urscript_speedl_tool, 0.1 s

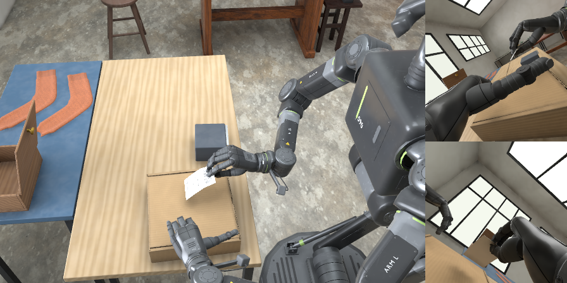R -4 916 737, -90 42 -12, -41 -90 -12, 0, tips 16 41 124, 21 52 125, 4 51 125, -13 49 121, -28 49 109. L -62 985 570, -14 83 54, 36 55 -75, 44, tips 123 -19 41, 21 -77 125, 4 -78 125, -13 -78 121, -29 -103 103. Base. Camera 1088, 0 73 69, 100 0 0

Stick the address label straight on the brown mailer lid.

speedl(in_tool([0.062, 0.011, 0.042, 0.10, 0.03, -0.03]), a=5) # right
rq_move(255) # right
set_thumb([0.000, 0.000, 0.000]) # right
set_index([0.000, 0.000, 0.000]) # right
set_middle([0.000, 0.000, 0.000]) # right
set_ring([0.000, 0.000, 0.000]) # right
set_little([0.000, 0.000, 0.000]) # right
speedl(in_tool([0.000, 0.000, 0.000, -0.04, 0.06, 0.11]), a=5) # left
rq_move(138) # left
set_thumb([0.000, 0.000, 0.000]) # left
set_index([0.000, 0.000, 0.000]) # left
set_middle([0.000, 0.000, 0.000]) # left
set_ring([0.000, 0.000, 0.000]) # left
set_little([0.000, 0.000, 0.000]) # left
set_base([0.000, 0.000, 0.00])
